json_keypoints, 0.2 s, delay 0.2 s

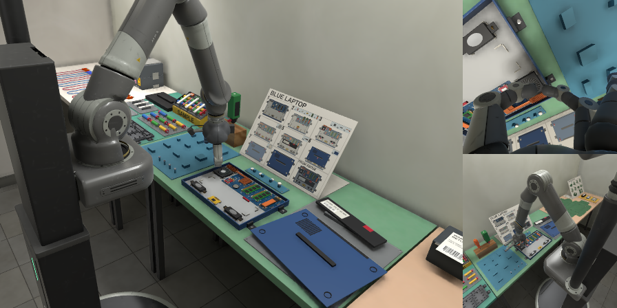R 509 108 53, 10 6 -99, 51 86 11, 7, tips 0 -17 157, 30 123 158, 0 14 160, -30 125 157. Base. Camera -224 -868 737, 56 68 -47, 79 -61 5
{"arm": {"points": [497.3, 100.3, 172.6, 502.6, 96.4, 52.0, 516.2, 119.4, 54.9], "thumb": [0.0, -16.7, 157.3], "index": [30.3, 123.4, 157.6], "middle": [0.0, 13.5, 159.6], "ring": [-30.3, 124.7, 157.0]}, "base": [0.0, 0.0, 0.000]}

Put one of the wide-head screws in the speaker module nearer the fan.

{"arm": {"points": [433.1, 168.9, 172.8, 437.9, 157.3, 52.5, 439.5, 187.1, 53.4], "thumb": [0.0, -17.8, 157.9], "index": [30.3, 124.3, 156.8], "middle": [0.0, 15.4, 160.5], "ring": [-30.3, 125.1, 156.8]}, "base": [0.1, 0.0, 0.000]}
